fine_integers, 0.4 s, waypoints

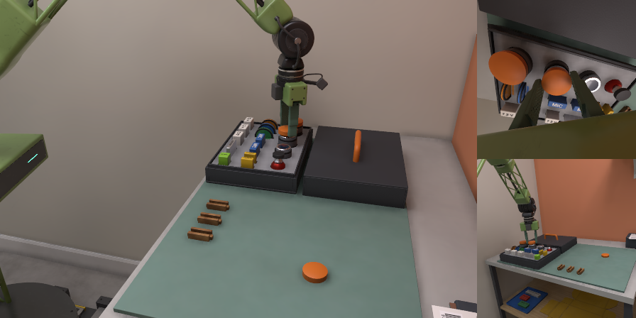R 898 145 910, 0 0 -100, 30 -95 0, 49. Base. Camera 834 -883 1332, -6 90 -44, 100 6 -1
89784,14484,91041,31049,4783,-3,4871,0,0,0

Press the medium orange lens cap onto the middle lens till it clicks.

89784,14484,90041,31097,4556,64,3890,-11,-47,-3
